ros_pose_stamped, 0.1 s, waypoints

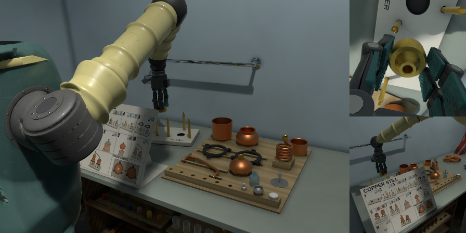R 835 158 936, 0 0 -100, 96 29 0, 47. Camera -267 -781 1397, 74 58 -34, 60 -80 -6
pose: {position: {x: 0.8351, y: 0.1578, z: 0.9360}, orientation: {x: 0.597, y: 0.803, z: -0.002, w: 0.000}}
gripper: {position: 0.0468}

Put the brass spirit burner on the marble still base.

pose: {position: {x: 0.8155, y: 0.2279, z: 0.8933}, orientation: {x: 0.586, y: 0.810, z: -0.002, w: 0.000}}
gripper: {position: 0.0372}
